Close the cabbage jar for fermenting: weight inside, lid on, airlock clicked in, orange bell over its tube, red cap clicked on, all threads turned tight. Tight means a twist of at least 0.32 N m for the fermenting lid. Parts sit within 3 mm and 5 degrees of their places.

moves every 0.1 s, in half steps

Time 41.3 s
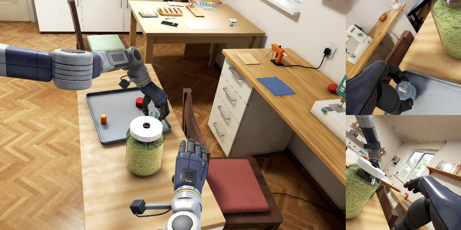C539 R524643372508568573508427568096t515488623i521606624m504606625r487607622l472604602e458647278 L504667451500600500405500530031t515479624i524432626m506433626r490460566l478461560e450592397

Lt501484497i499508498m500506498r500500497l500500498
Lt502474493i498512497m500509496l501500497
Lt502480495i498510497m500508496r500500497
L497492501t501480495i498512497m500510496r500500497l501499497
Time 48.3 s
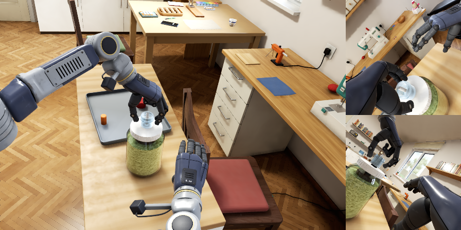C539 R524643372508568573508427568096t515488623i521606624m504606625r487607622l472604602e458646278 L498629401504600502400504497044t515484624i524424626m505425626r490458558l478459553e425592342

Li500499500r500501505l501500503
L497498501r500500504l500500503
L497488501r500500502l500500502
L497474501r500500502
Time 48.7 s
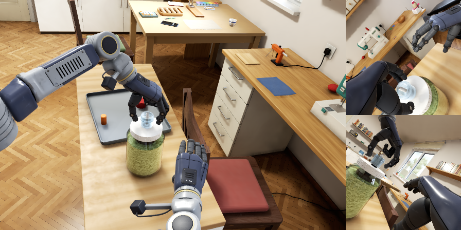C539 R525643372508568573508427568096t515488623i521606624m504606625r487607622l472604602e458646278 L498629402504600502400504497051t515486624i524421626m506420626r490460564l478460557e425591343

Re503498499 L497458501t500499500r500500502e505472504
L497446503l501500501
L495452502
L496466501
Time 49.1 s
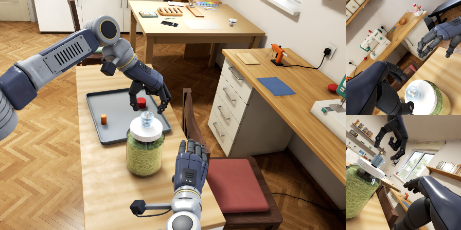C539 R524643372508568573508427568096t515488623i521606624m504606625r487607622l472604602e458646278 L498620402505600502400505497050t515486624i524421626m506420626r490460566l479460559e426586343

L497482501l500501501
hold
hold
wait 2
L496500499
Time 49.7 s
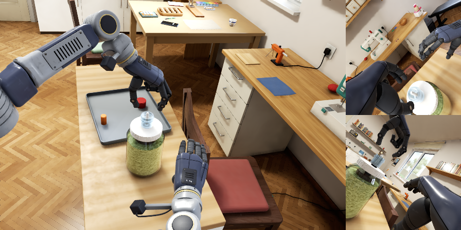C539 R525643372508568573508427568096t515488623i521606624m504606625r487607622l472604602e458646278 L498617402504600502400504497050t515486624i524421626m506420626r490460566l479461560e426585344

hold
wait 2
Lt501501500i500499500m500501499
Lt500506501i498492501m499511495
Lt500516501i495483501m499526480
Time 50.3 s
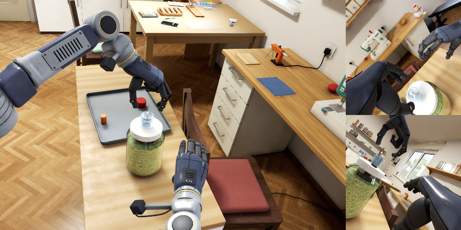C539 R524643372508568573508427568096t515488623i521606624m504606625r487607622l472604602e458646278 L498617401504600502400504497052t515489625i523416626m506427623r490460566l479461560e426585343

Lt500522500i494477499m499533462
Lt500520498i493482497m500523457
Li496490497m500510470
Lm501503489
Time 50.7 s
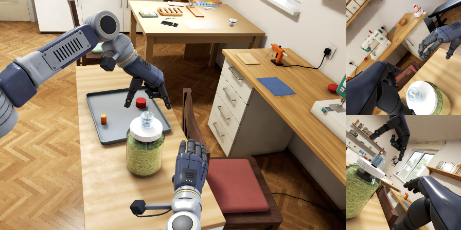C539 R524643372508568573508427568096t515488623i521606624m504606625r487607622l472604602e458646278 L498617401504600502400504497070t515511623i516395624m505456577r490460566l479461560e426585343

Lm501501495
hold
Lt500496501i499504501
L492500506498498499500t500486501i499516502
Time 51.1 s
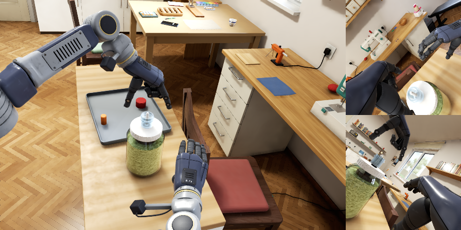C539 R525643372508568573508427568096t515488623i521606624m504606625r487607622l472604602e458646278 L498617401504600501400504497068t515510624i515396624m506456574r490460566l479461560e426585343

L485500514494494498500t500484501i499517501
L470500530489486494500t500487500i500514500
L457498544484480492500t500489500i500511500e506486506
L445500553480476491500t500487500i500513500e514498514
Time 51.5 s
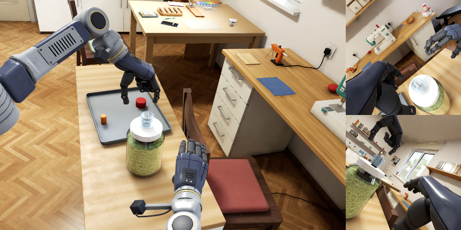C539 R525643372508568573508427568096t515488623i521606624m504606625r487607622l472604602e458646278 L493617407508600495401507487044t515494624i515414625m506456574r490460566l479461560e427584344

L442502556479474488500t500486500i500513500e520510520
L441508558479472488500t500489500i500510500
L441516558479474488500t500493500
L441524558480474491500t500499500
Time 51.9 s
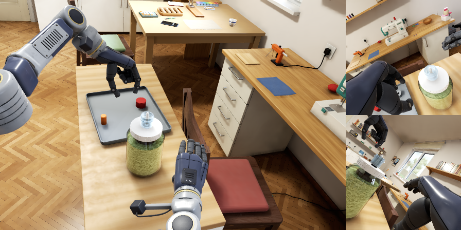C539 R524643372508568573508427568096t515488623i521606624m504606625r487607622l472604602e458646278 L481619418520596481407512466023t515480624i515427625m506456574r490460566l479461560e431584349

L441532558480472491500t500502500
L441542558479472488500t501497499i501505499m500500499r500500499l500500499e534494548
L441548558479474488500t500499500i500501500m499500500r500500501l501500500e539490558
L441552558478474490500t501495499i501505499m500500499r500500499l500500499
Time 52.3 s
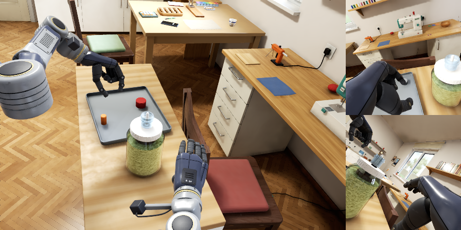C539 R524643372508568573508427568096t515488623i521606624m504606625r487607622l472604602e458646278 L468629432534589471418512444020t515479624i515430625m506456574r490460566l479461559e438583359

L441558558478474490500t500500501i500498500m500500501r500500501l501500500
L441562558479472488500
L440562555479472488500i499497501l500500501
L440560555480474491500e528528606
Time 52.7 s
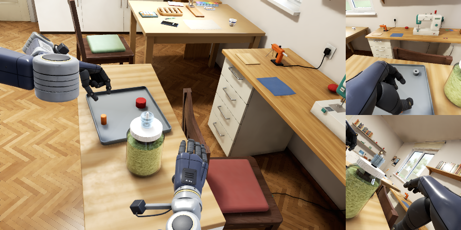C539 R525643372508568573508427568096t515488623i521606624m504606625r487607622l472604602e458646278 L458640442546582465431509428021t515479625i516429625m506457574r490460566l479461559e447587378

L443562554480474491500e520528609
Re503496503 L452566546481474489500e510534597
L463570538482476491500e501536579
L488562517487484495500
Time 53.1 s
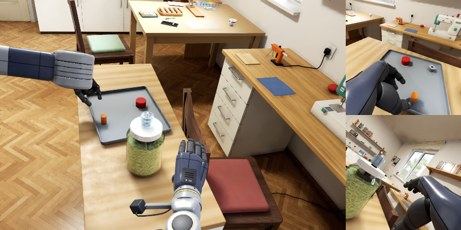C539 R524643373508568573508427568096t515488623i521606624m504606625r487607622l472604602e458646278 L448656453560572464448501415021t515479625i515428626m506457574r490460567l479461560e450594400

L515550495r500500499
L522536485500498500500
L517520487
L508510494500500500500
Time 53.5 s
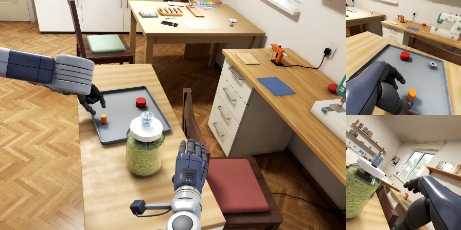C539 R524643372508568573508427568096t515488623i521606624m504606625r487607622l472604602e458646278 L452663451561571464449500414021t515479625i515428626m506457574r490460566l479461560e450597398

hold
L497500501
hold
hold
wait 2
